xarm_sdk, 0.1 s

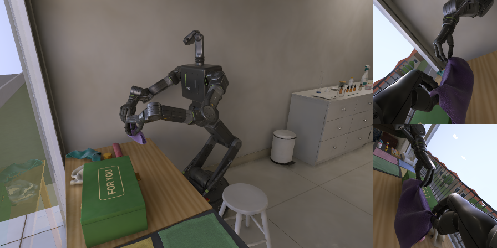R 576 56 970, 25 24 -94, 69 63 35, 1, tips 13 45 121, 20 63 126, 3 61 126, -13 54 122, -27 56 109. L 613 217 967, 13 -32 -94, -35 87 -35, 4, tips 15 -41 122, 24 -60 126, 4 -60 126, -13 -51 122, -27 -53 109. Base. Camera 1001 1274 1419, -53 -77 -35, -82 57 -1
right.set_servo_cartesian([575.6, 55.9, 969.7, 159.8, -0.3, 132.4])
right.set_gripper_position(12)
right.move_thumb(13.4, 45.4, 121.2)
right.move_index(20.1, 62.7, 126.2)
right.move_middle(3.0, 60.9, 126.1)
right.move_ring(-12.7, 53.7, 121.8)
right.move_little(-27.2, 55.6, 109.2)
left.set_servo_cartesian([612.8, 217.0, 967.2, -159.8, -0.1, -157.8])
left.set_gripper_position(32)
left.move_thumb(15.0, -41.4, 122.4)
left.move_index(23.9, -59.9, 126.2)
left.move_middle(4.1, -60.1, 126.0)
left.move_ring(-12.6, -51.0, 121.8)
left.move_little(-27.2, -53.2, 109.5)
base.move(0.0, 0.0, 0.0)

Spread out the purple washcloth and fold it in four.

right.set_servo_cartesian([575.7, 55.0, 969.2, 159.9, -0.2, 132.4])
right.set_gripper_position(0)
right.move_thumb(18.5, 65.7, 110.8)
right.move_index(19.8, 42.2, 118.2)
right.move_middle(4.7, 51.1, 120.9)
right.move_ring(-12.7, 53.6, 121.8)
right.move_little(-27.0, 55.5, 109.2)
left.set_servo_cartesian([612.6, 218.4, 967.1, -159.9, -0.1, -157.7])
left.set_gripper_position(0)
left.move_thumb(18.4, -65.9, 110.5)
left.move_index(20.3, -40.1, 118.2)
left.move_middle(4.5, -49.0, 121.1)
left.move_ring(-12.6, -51.4, 121.8)
left.move_little(-27.1, -53.1, 109.5)
